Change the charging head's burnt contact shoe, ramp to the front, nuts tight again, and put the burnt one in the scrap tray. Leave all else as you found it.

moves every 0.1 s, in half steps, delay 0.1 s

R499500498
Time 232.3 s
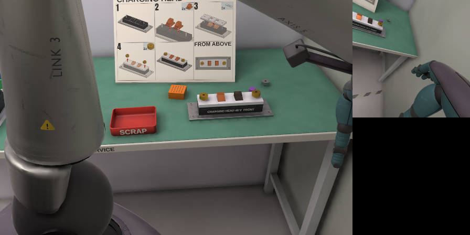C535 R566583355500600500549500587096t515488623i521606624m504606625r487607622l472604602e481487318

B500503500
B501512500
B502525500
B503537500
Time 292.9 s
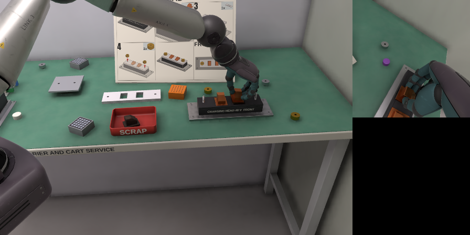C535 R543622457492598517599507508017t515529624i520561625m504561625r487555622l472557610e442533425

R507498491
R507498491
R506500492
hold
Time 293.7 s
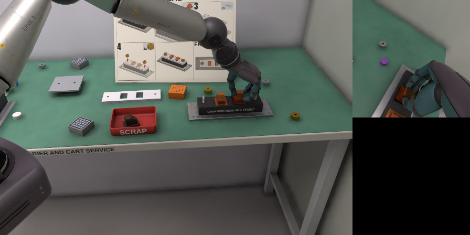C535 R544623456494599516600505508017t515529624i521561625m504560625r487555622l472557610e442533425

R492504503490500484500
R494500502
hold
hold
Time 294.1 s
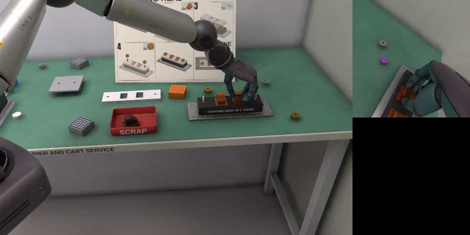C535 R543624457502599510600497508017t515529624i521561625m504560625r487555622l472557610e437536429

R497498499
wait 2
R499500498t499510497i500495499m500494498
R499500498500498500500t499503499i500498499m500498499
R502498499t500499500i500501500m500501500r500501500l500501500
R502494499500500500500t500497500i500503500m500503500r500504500l500504500
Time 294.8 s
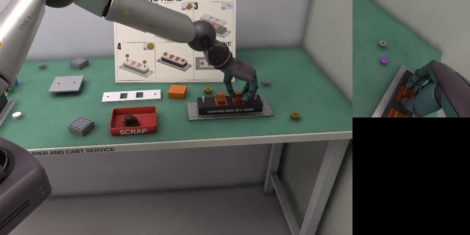C535 R543624457503599510600496509018t515528624i521562625m503561625r487555622l472557610e436536429

R502472499500500500500t500495500i500505500m500505500r500506500l500506500
R492450501500494500500t500484500i500517500m500518500r500525500l500524500
R455434510500474500500t500479500i500523501m500521501r500530500l500525501e475432471
R409438520498452501500t500484500i500518500m500519500l500520499e469394443
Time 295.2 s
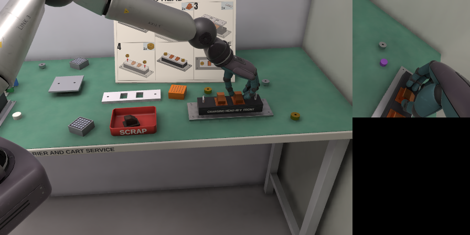C535 R543621457503600510599496509033t515521624i521569625m503568625r487565622l472567610e436535429

R370456530496434501500i500509500l501508499
R349474535496422501500t500498500l501505498
R340488538496416499500
R336492540496414499500
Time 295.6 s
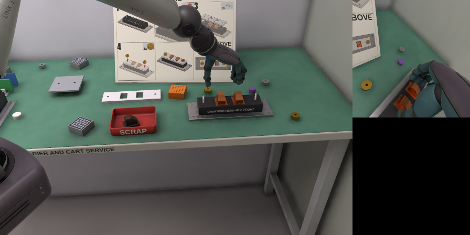C535 R527614461500600508593497538067t515505624i521587626m503587625r487588622l473586610e432517418

R332494541497412497500l499503499
R332494541497412497500
R334496541497412497500e522464424
R333496539497414499500e515476446
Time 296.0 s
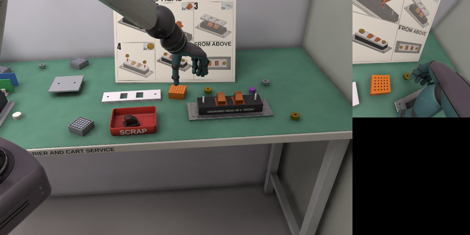C535 R501613467498600505566498575067t515505624i521588626m503587625r487588622l473587610e435504400

R333504539497414499500e514486463
R337514537499416498500e518498479
R355544533499424498500e540518498
R380574526500436500500e562540514
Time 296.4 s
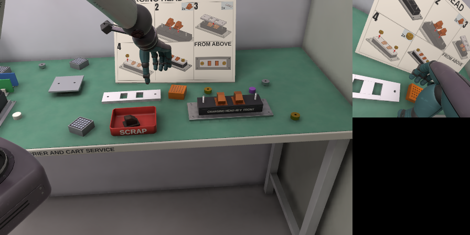C535 R479613473498600502531499595067t515505624i521588626m503587625r487588622l473587610e437501393

R418590519501456502500
R455586510
R480560503
hold
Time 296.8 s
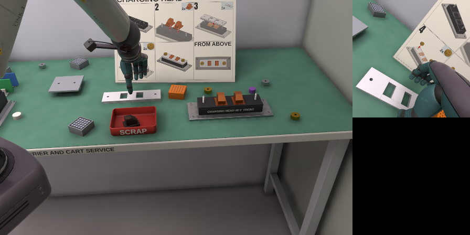C535 R460626477498600501497499600067t515505624i521588626m503587625r487588622l473587610e447507395

hold
hold
hold
R499500498
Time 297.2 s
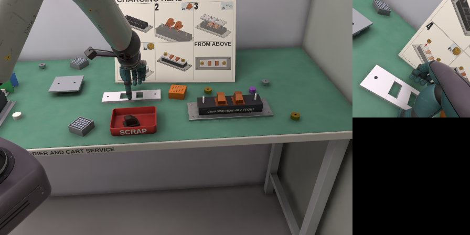C535 R459630477497600501496498600067t515505624i521588626m503587625r487588622l473587610e451510395

R499502498t500501500i500501500
R497512499i500500499
R497522499
R497528499i500499500
R499528498
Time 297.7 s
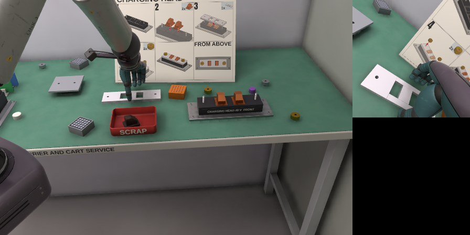C535 R459632477497600501496498600066t515506624i521587625m503587625r487588622l473587610e453511395

R499520498
hold
hold
hold
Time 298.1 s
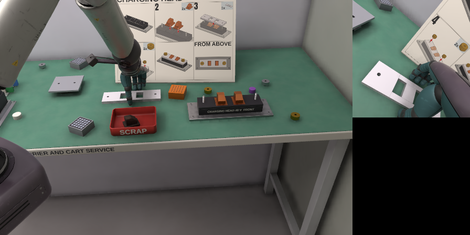C535 R459635477497600501496498600066t515506624i521587625m503587625r487588622l473587610e457514395

Rt500505500i500495500m501495500r500495500l500499499
Rl500499499
Ri500495500m500495500r500495500l499499499
Rt500505500i500495500m500495500r500495500l499502499
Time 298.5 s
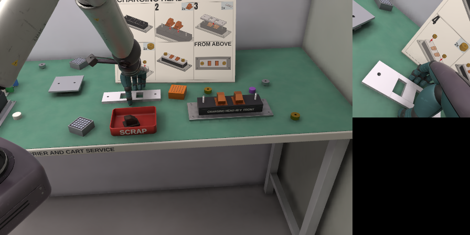C535 R459635477497600501496499600061t515507624i521583625m504584625r487585622l474584611e456514396

Rt500505500i500495500m500495500r500495500l499503498
R499500498t500505500i500501500m500495500r500495500
Rt500506500i500502500m500495500r500495500l499508498
Rm500495500r500495500
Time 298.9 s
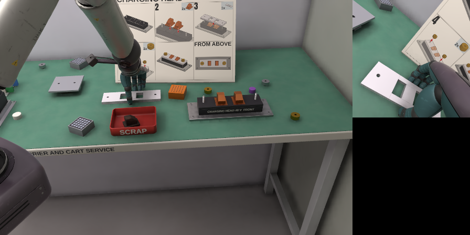C535 R459635477497600501496499600055t515509624i521579625m504579625r487579622l474582611e456514396

Rt501504500i500497500m500499500r501499500
Rt501511499i500493499m500498499r501498499
Rt501518498i500490499m500497499r500497499
Rt501519498m500496499r500497499
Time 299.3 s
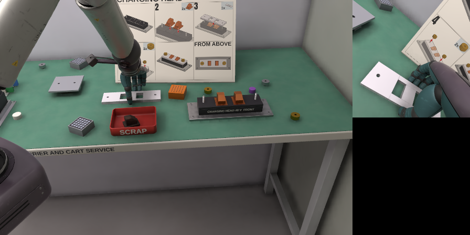C535 R459635477497600501496498600053t515510624i521578625m504578625r488578622l472590609e457514395

Rt501520498i500491499m500494499
R498494501
R498486501
R499464498
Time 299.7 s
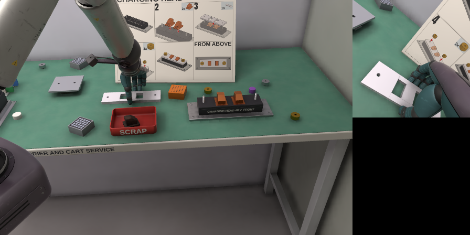C535 R459635477497600501495499600051t515511624i521577625m504578625r487577621l472590609e456514396

R505438496t500519498m500494499
R520408491
R541390485
R577396477
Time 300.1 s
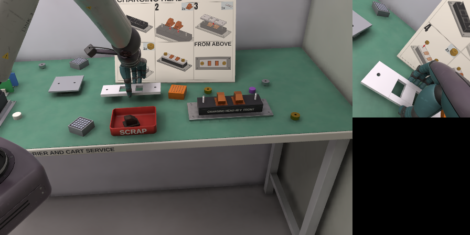C535 R460626477497600502496498600051t516511624i521577625m504578625r487577621l472590609e450509395

R609418467e475476479
R634450458e512500485
R648474455
R653490452
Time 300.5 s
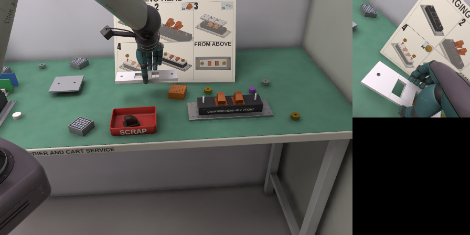C535 R476614472497600502496498600051t516512624i521577625m504578625r487577621l472590609e444503391

R654496451
R656498450t499519498
R655498453
R655498453
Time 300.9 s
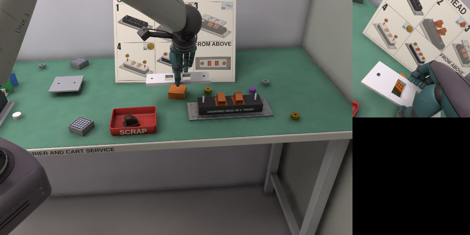C535 R501613465497600501495498600051t515511625i521577625m504578625r487577621l472590609e453508390

R653500453
R647506454e571574502
R635514456
R601526468
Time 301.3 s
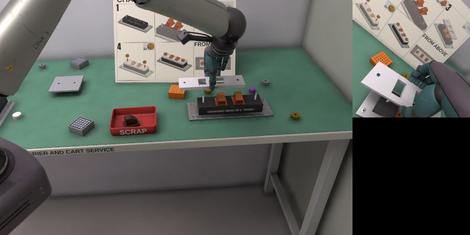C535 R522613459497600501496498600051t515511625i521577625m504578625r487577621l472590609e465518389

R565534479
R532530489
hold
hold
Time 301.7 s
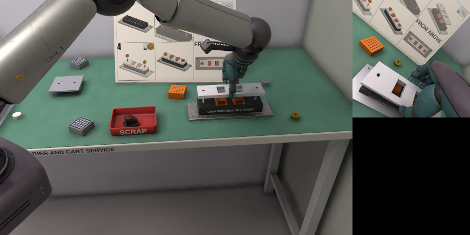C535 R536619455497600501495499600051t515511625i521577625m504578625r487577621l472590609e472528389

hold
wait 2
R497498503500498500500
R498500505499496503500
R498502505
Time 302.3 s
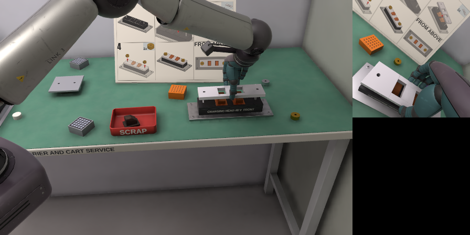C535 R536619455497600501495498600051t515511625i521577625m504578625r487577621l472590609e473529389

R498504501t498519497m501494499r500498500
R497506499
R497508499
R497512499
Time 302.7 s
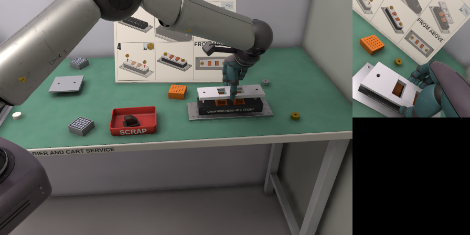C535 R536620456496600501494499600051t513512624i521577625m504578626r487578622l472590609e473530390

R497514499t501518497m500493498
R497514499
R499498498
R499496498
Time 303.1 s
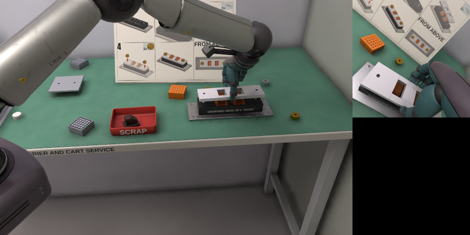C535 R536621456496600501494499600051t514511624i521577625m504577625r487578622l472590609e474531390

hold
hold
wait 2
R497494499t501519498m500494499
R497490499
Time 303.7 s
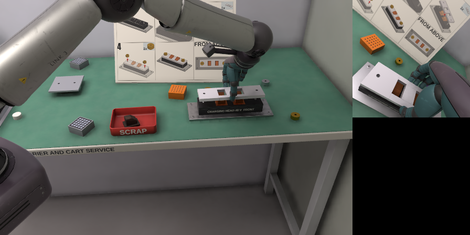C535 R536621456496600501494499600051t514511624i521577625m504577625r487578622l472590609e474531390

R497486499
R497486499
hold
hold
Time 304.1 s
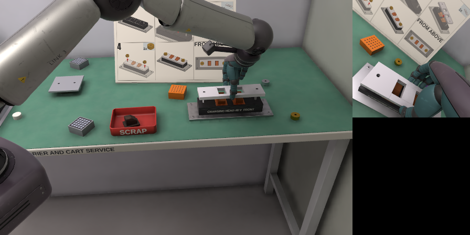C535 R536619456496600501494499600051t514511624i521577625m504578625r487578622l472590609e473530390

hold
R499496498
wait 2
R497498499
R496502499502502499500t502519498
R496504499502504499500
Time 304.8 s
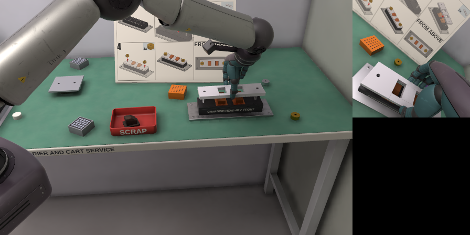C535 R536619456496600501494499600051t514511624i521577625m504578625r487578622l472590609e473530390

R496508499
R497510499
R497514499
R497514499
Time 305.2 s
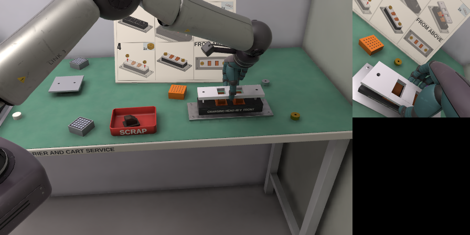C535 R536620456496600502495498600051t515512624i521577625m504578625r487578622l472590609e473530390

R497514499
R497514499
R499514498
R499514498
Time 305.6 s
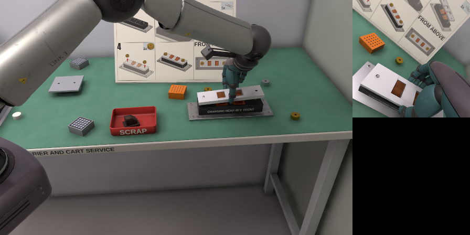C535 R536623456496600502495498600051t515512624i521577625m504578625r487578622l472590609e474531390

R499514498
R499514498
R497510499
R497506499
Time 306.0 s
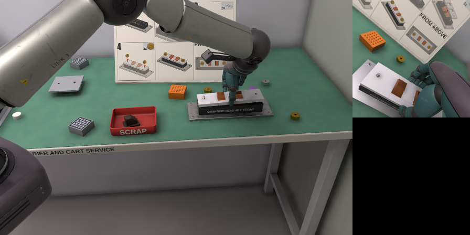C535 R536625456496600502495498600051t515512624i521577625m504578625r487578622l472590609e475532390

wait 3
Rt500519498
hold
R497498499
hold
hold
Rt500509499i500495499m500497499r500499500
R497498499500498500500t501500500i500500501m500499500r501500500
